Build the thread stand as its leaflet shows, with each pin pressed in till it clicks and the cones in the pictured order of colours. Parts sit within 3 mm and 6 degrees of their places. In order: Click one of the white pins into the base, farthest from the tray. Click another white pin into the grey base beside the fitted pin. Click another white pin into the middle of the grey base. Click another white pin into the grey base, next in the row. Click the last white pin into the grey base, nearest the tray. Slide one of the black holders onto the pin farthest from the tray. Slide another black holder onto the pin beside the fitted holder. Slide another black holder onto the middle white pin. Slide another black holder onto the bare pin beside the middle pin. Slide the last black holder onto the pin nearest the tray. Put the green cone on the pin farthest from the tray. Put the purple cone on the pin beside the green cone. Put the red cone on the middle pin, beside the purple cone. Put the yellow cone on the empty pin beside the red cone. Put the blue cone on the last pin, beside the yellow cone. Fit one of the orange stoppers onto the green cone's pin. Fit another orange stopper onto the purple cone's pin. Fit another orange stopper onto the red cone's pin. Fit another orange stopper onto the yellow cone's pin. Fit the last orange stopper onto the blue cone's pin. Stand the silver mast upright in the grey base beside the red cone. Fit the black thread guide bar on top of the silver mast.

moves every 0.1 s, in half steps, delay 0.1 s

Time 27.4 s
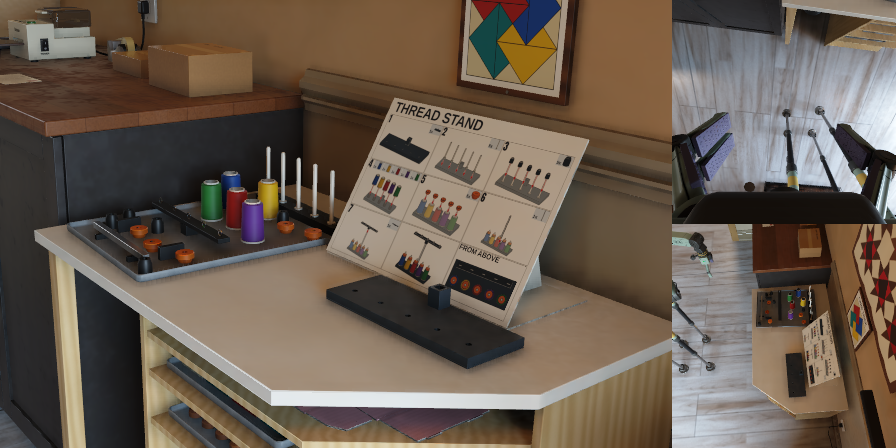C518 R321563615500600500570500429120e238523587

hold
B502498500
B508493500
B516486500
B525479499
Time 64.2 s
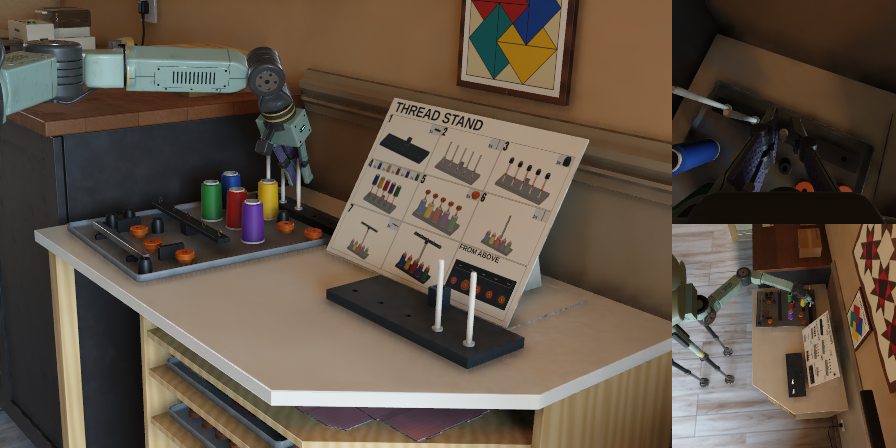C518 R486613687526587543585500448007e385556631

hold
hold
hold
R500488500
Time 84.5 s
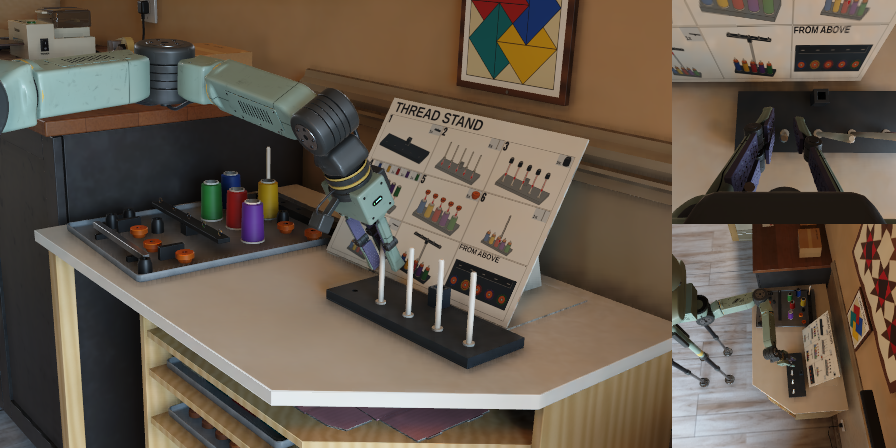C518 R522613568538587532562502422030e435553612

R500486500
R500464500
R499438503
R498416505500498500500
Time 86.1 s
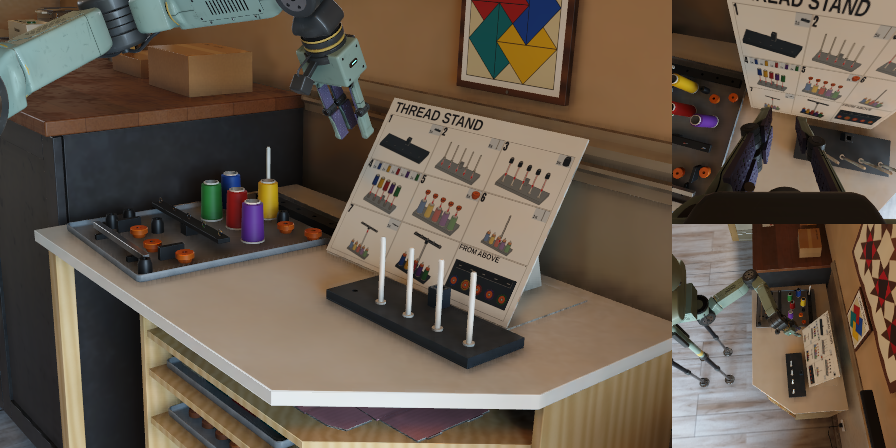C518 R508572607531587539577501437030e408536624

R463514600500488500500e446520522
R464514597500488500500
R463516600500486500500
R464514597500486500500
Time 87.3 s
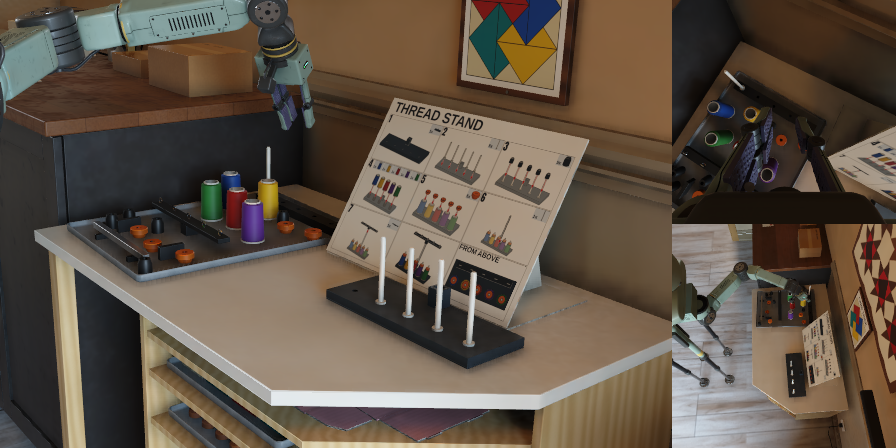C518 R483581672519587546592500461030e383545631

R466514596502488499500
R465514599502490499500
R463518600500492500500
R466522592500494500500
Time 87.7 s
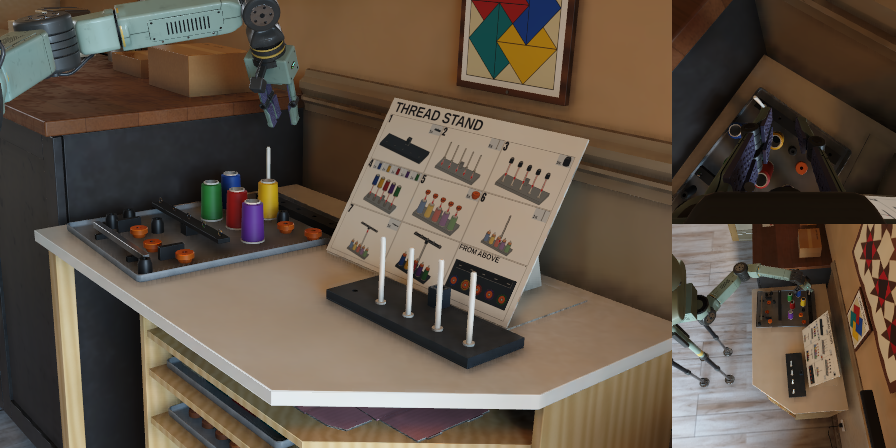C518 R475585694515587547595500469030e384547631

R472530578502496499500
R482540554
R491544533503498501500
R497538512
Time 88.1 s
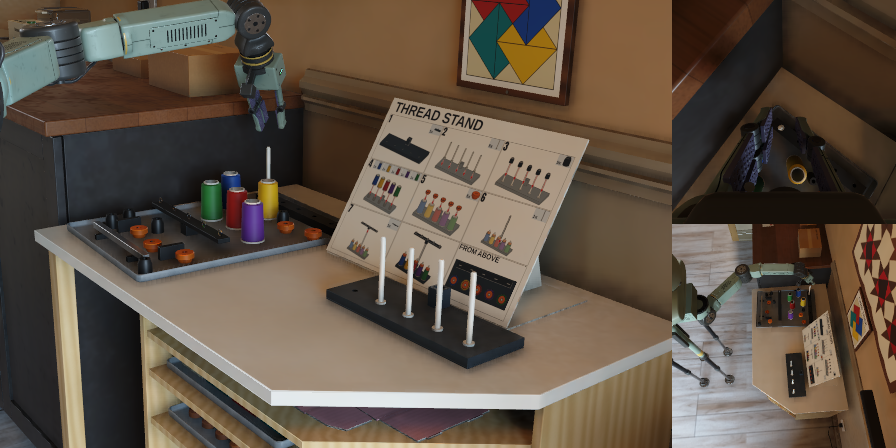C518 R469592710514587547596500472030e386551631

R501524502502500499500
R501510497
hold
R500500500
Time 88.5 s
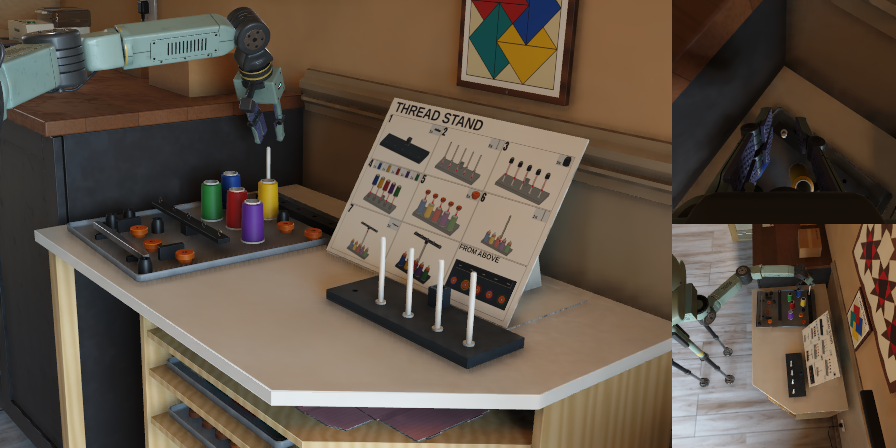C518 R469597710514586548596500472030e385552631

hold
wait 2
R500516500
R500532500
R500540500e498526501
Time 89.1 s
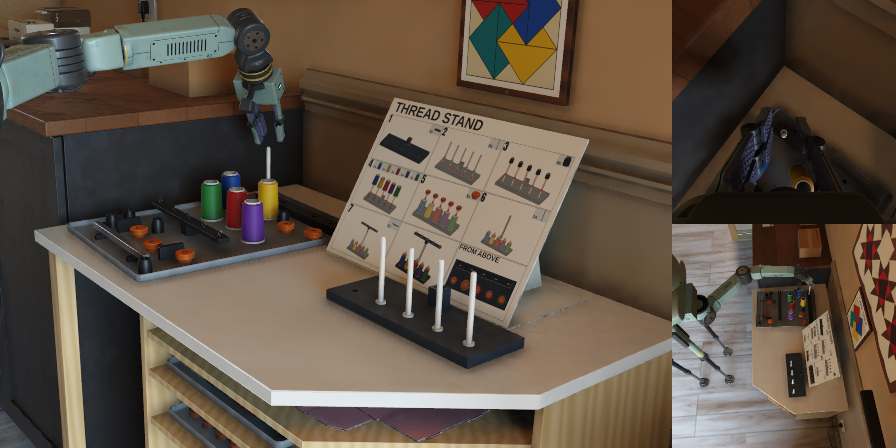C518 R469599710514586548596500472030e385554631

R500540500
R500540500
R500538500
R500532500
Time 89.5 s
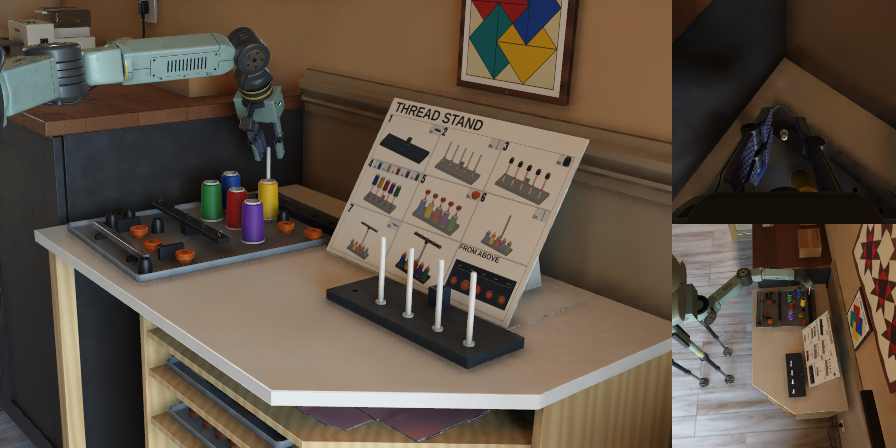C518 R469608710514586548596500472030e385559631

R500526500
hold
hold
hold
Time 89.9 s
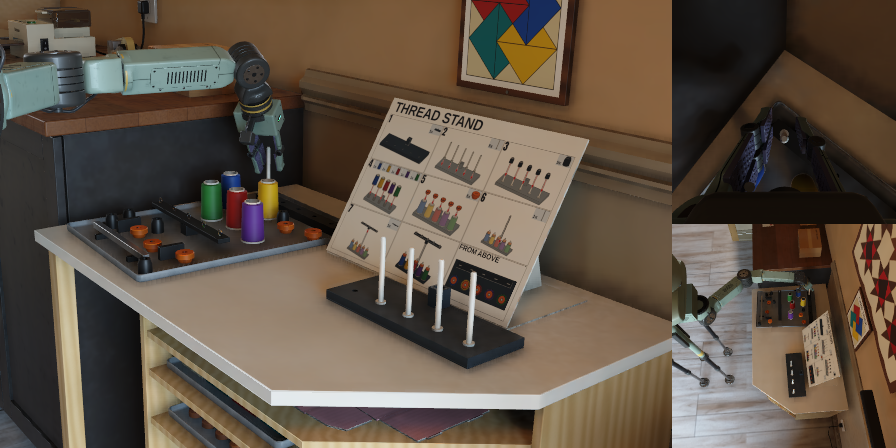C518 R469613711514586548596500472030e385560631

R500500500
hold
hold
R500500500500500500470
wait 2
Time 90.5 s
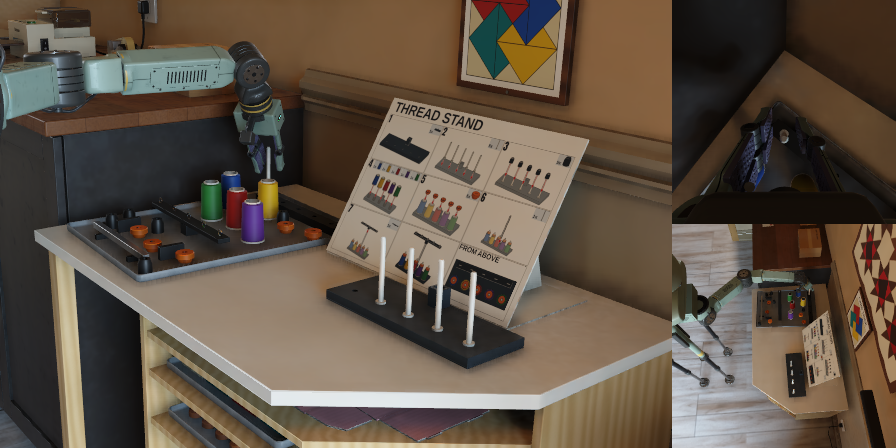C518 R469613711514586548596500472029e385560631

hold
hold
hold
hold
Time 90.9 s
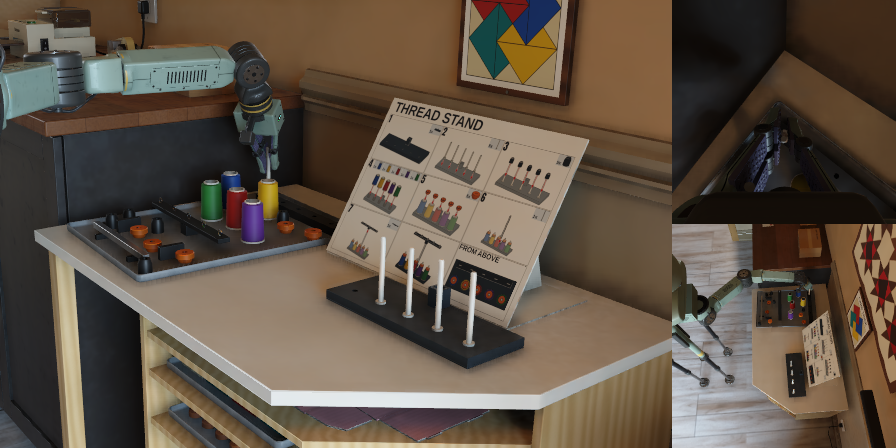C518 R469612711514586548596500472006e385560631

hold
R501490497
R502470499
R504446494
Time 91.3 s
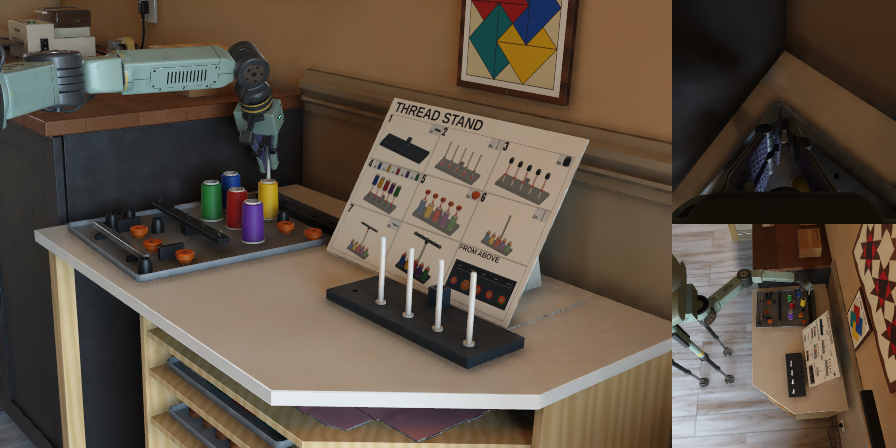C518 R469611710514586549596501472005e385559631

R509430485
R520432467500504500500
R540444438498506501500
R552464420500508500500e511486500
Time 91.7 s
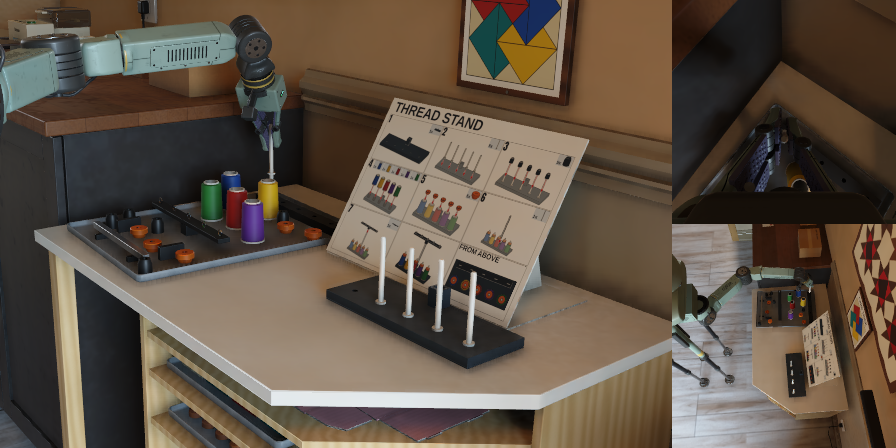C518 R473597705515586548595500470005e385552631

R557486411500512500500e513498501
R555498408498514501500e508500499
R553502404498516501500e513498499
R551504403500516500500e513502499
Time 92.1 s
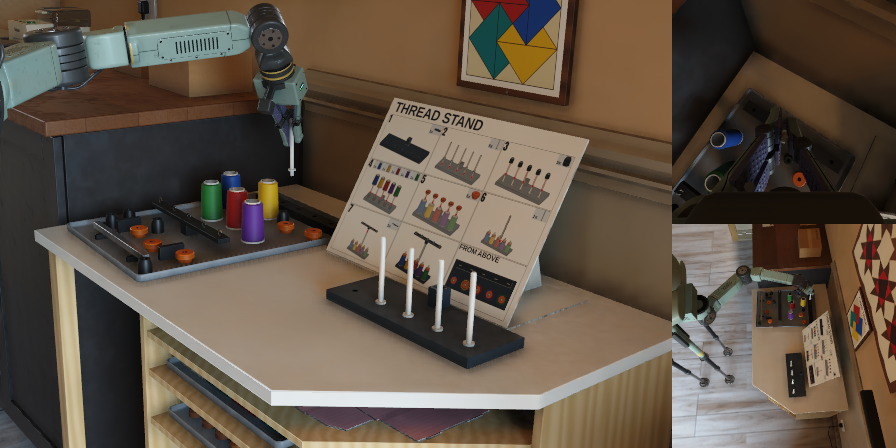C518 R485593685519586547592500461005e387551631

R547504400500516500500e514502498
R540502399498516501500e514502498
R537502396499516503500
R535502397500516500500
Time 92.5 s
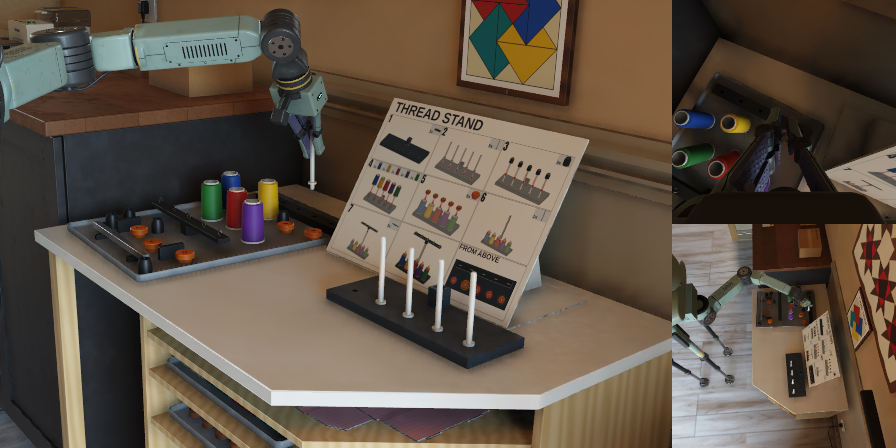C518 R495594662525586544587501450005e391551631

R531504394500518500500
R528502396498516501500
R525500395498516501500e526500495
R522502392500516500500e528502494
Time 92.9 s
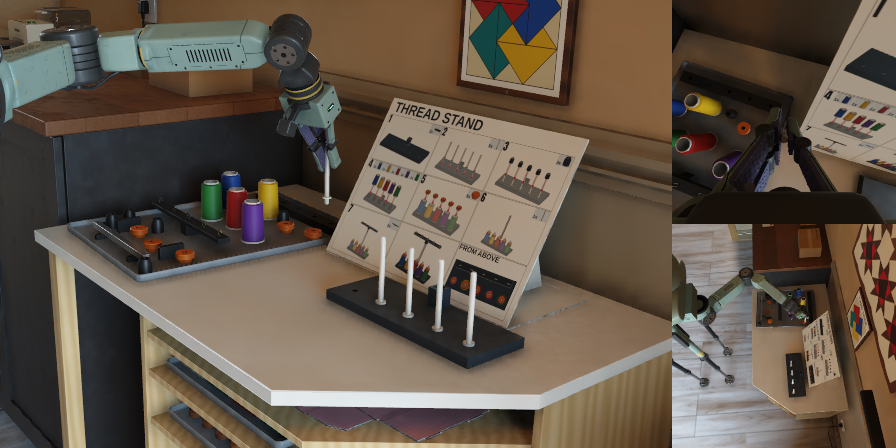C518 R502595639530586541580501440005e396550630

R519502391500516500500e532500492
R520502393499516503500e537496490
R521502394499516503500e545500489
R520502393500516500500
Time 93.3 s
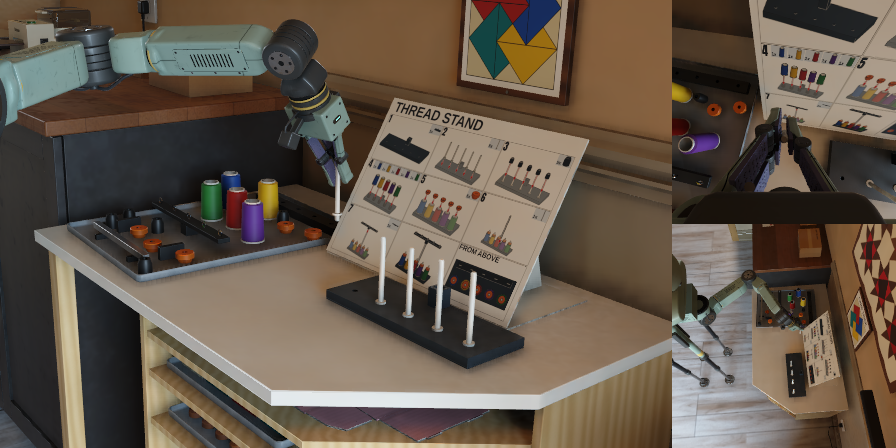C518 R506595615534586537572502430005e404550628

R519502391500514500500
R519508391498512501500
R520510397498510501500
R515524412500508500500e554514474
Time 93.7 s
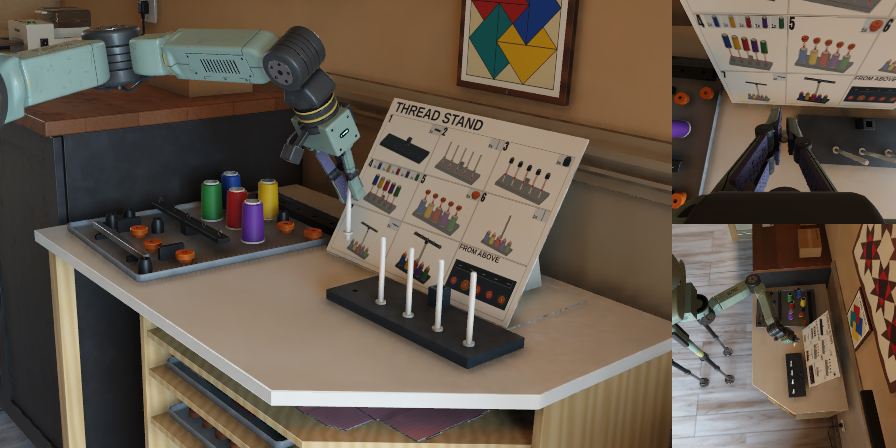C518 R511596591537586534565502424005e417549623

R512540438
R507548466
R503538488
R500528496
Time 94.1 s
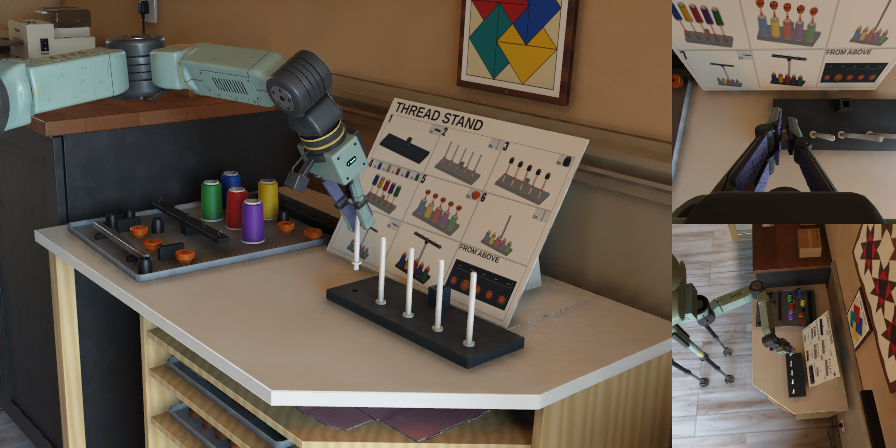C518 R513604579538586533563502422005e423554620

R498512501
hold
hold
hold
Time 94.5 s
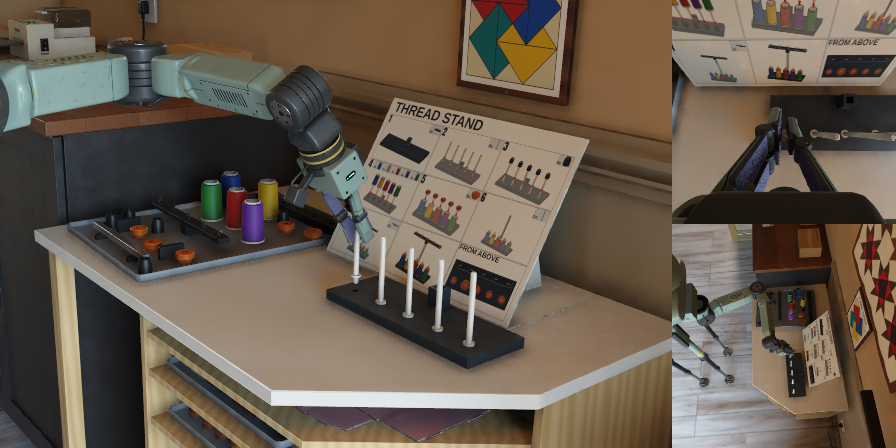C518 R513607579538586533563502422005e422554620

hold
R501506502
R499514503
R498516501
R498516501
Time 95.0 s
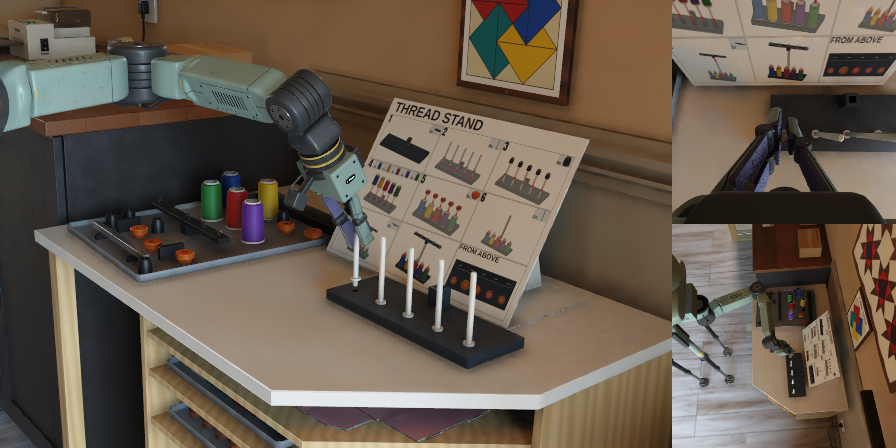C518 R513609580538586533563502422005e422555620

R500516500
R500514500
R500510500
hold
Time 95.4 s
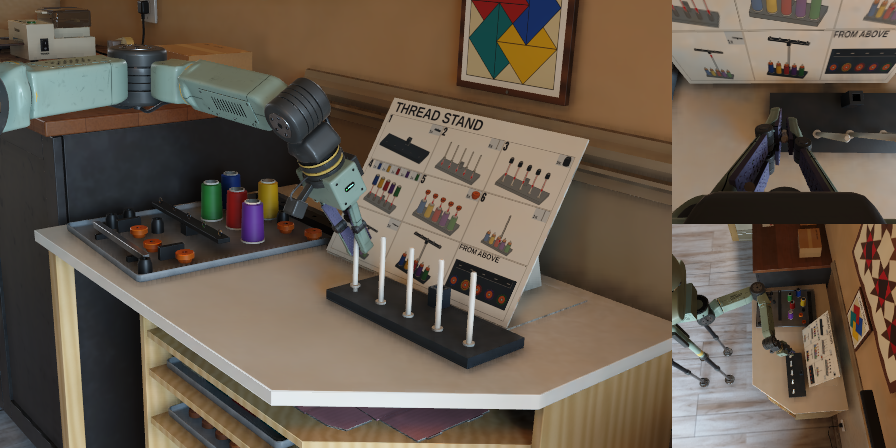C518 R513611580539586533563502422005e422557620

hold
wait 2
R500510500
R500516500
R500520500
